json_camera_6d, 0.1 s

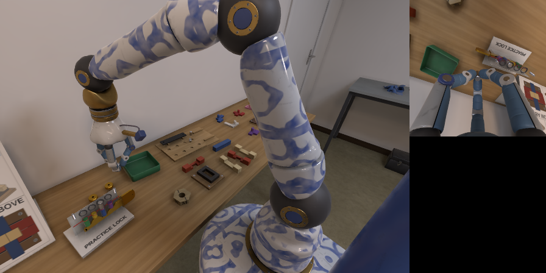R -243 77 569, -4 84 54, -73 34 -59, 7, tips 0 -12 146, 10 5 146, -10 6 146. Base. Camera 529, 5 -84 -54
{"arm": {"position": [-0.243, 0.077, 0.569], "rotation": [0.678, 0.420, -0.604, -0.734, 0.343, -0.586], "gripper": 0.007, "thumb": [0.000, -0.012, 0.146], "index": [0.010, 0.005, 0.146], "middle": [-0.010, 0.006, 0.146]}, "base": [0.000, 0.000, 0.000]}

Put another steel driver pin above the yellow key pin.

{"arm": {"position": [-0.263, 0.103, 0.529], "rotation": [0.679, 0.418, -0.604, -0.733, 0.340, -0.589], "gripper": 0.000, "thumb": [0.000, -0.003, 0.141], "index": [-0.003, -0.001, 0.139], "middle": [0.002, -0.001, 0.139]}, "base": [0.000, 0.000, 0.000]}
